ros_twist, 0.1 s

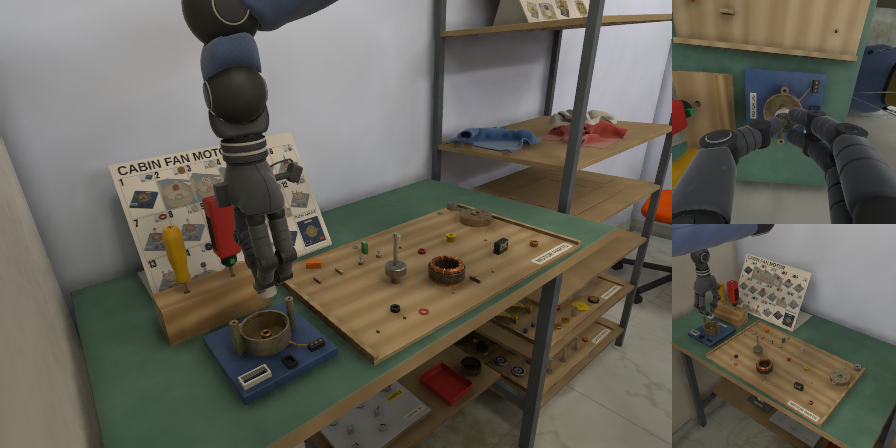R 715 68 142, 1 0 -100, -100 -4 -1, 5, tips 0 -14 175, 15 14 177, -15 14 177. Base. Camera 193 267 445, 78 -50 -39, -56 -82 -7

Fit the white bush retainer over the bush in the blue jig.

twist: {linear: {x: 0.005, y: 0.015, z: -0.090}, angular: {x: 0.00, y: 0.00, z: 0.00}}
gripper: {position: 0.000}
thumb: {thumb_x: 0.000, thumb_y: 0.000, thumb_z: 0.000}
index: {index_x: 0.000, index_y: 0.000, index_z: 0.000}
middle: {middle_x: 0.000, middle_y: 0.000, middle_z: 0.000}
cmd_vel: {linear: {x: 0.000, y: 0.000}, angular: {z: 0.00}}
